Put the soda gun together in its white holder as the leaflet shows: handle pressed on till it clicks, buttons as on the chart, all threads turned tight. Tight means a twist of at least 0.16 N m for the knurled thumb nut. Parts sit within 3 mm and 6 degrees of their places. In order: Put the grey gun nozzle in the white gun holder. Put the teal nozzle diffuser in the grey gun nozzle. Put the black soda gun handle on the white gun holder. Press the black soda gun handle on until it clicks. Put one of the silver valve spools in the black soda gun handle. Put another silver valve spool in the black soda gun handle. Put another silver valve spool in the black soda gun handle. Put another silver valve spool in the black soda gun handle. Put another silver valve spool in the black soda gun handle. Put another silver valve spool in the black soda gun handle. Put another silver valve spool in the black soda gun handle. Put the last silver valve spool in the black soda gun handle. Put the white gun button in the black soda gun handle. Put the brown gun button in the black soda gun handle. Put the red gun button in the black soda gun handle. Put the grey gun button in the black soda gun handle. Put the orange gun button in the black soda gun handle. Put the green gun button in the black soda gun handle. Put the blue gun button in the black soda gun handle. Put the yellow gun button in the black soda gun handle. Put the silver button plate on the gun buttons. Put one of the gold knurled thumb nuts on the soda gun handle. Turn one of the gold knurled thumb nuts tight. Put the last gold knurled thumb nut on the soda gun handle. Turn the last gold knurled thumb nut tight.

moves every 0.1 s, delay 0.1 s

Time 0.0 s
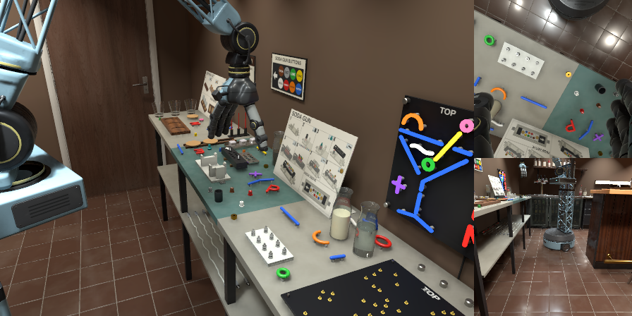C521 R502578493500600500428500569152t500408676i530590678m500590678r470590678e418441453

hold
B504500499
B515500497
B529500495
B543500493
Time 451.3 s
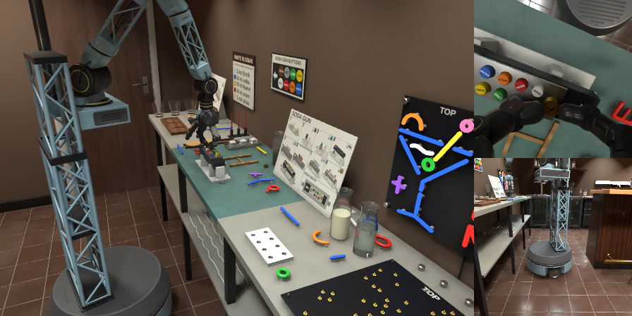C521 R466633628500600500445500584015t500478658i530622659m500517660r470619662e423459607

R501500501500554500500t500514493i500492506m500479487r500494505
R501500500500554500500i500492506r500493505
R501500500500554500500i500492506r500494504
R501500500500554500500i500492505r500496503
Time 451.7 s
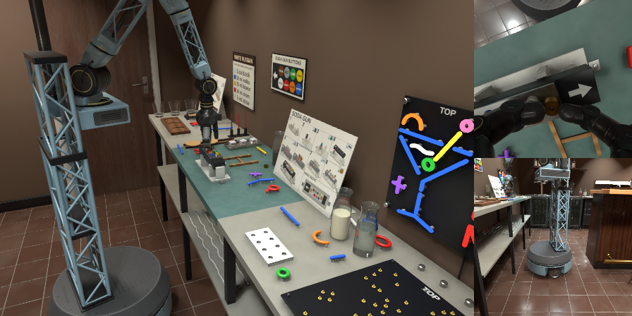C521 R466633628500600500520500598015t500479658i530613666m500517660r470611668e422457617

R501501500500554501500i500492505r500495503
R501501500500554500500i500493504
R500500500500554500500i500492504m500480488r500498501
R500501500500554500500r500497501
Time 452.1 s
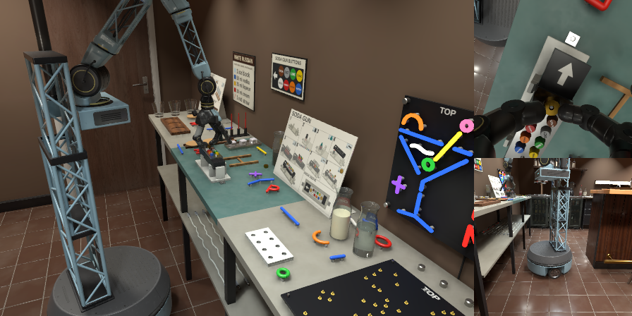C521 R466633628500600500583500556013t500479658i530604672m500516660r470605672e422457626

R500501500500554500500i500494503r500497502
R500501499500554500500i500494502r500496502
R500501500500551500500r500495502
R500501500500533500500r500498501
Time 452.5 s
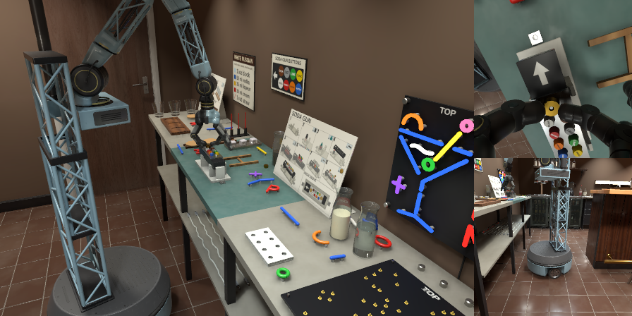C521 R466633628500600500598500482013t500479659i530596676m500516660r470602673e421458635

Rr500497501
Rr500496502
R500500500r500497501
Rr500497501
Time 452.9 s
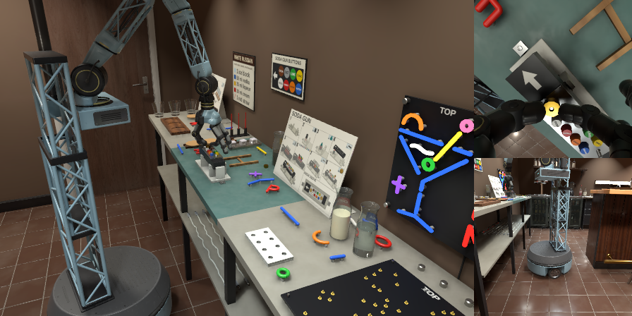C521 R466633628500600500593500464014t500479659i530594676m500516661r470597676e421458637

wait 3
R500500500500500500500t500510494m500485492
R500500499500499500500t500503498m500495498
R500500499500498500500t500499500m500501500
R500500499500494500500
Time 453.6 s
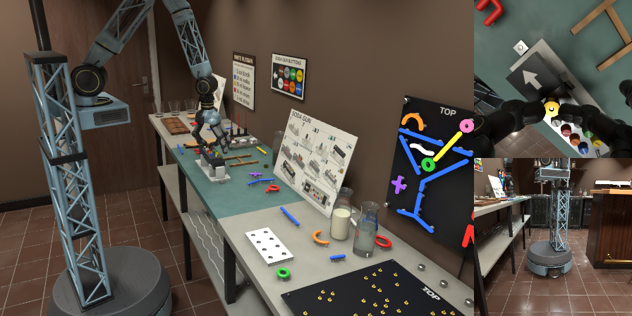C521 R466633628500600500594500466014t500478659i530594676m500516661r470595676e421458636

R500500500500478500500t500499500m500502500
R500499500500461500500t500498500m500502500
R500499501500452500500t500496500i500511495m500504500r500511494
R499499501500450500500t500498500i500520489m500504500r500519489
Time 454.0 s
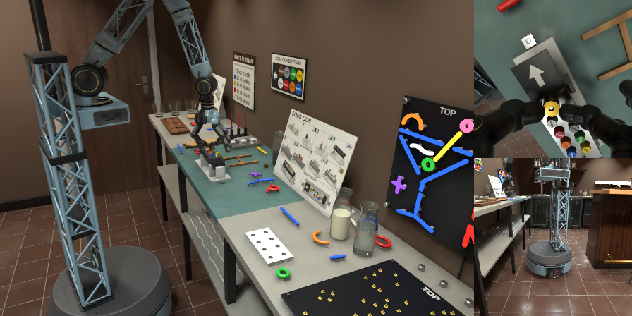C521 R466633628500600500600500503017t500477659i530594676m500518661r470595676e422457631

R499500501500450500500i500517490r500520488
R500501500500450500500t500500499i500518488r500518488
R500502500500450500500i500513491r500511492
R499501500500454500500i500510493r500508494
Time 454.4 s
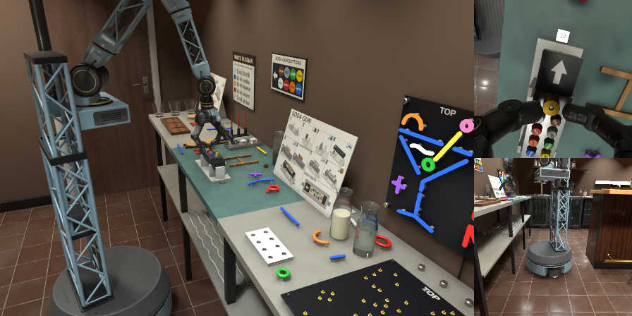C521 R466633628500600499572501569022t500476658i530617663m500522661r470619662e422457623

R499501500501471500500i500505496m500500499
R500500500501489500500r500503498
hold
hold
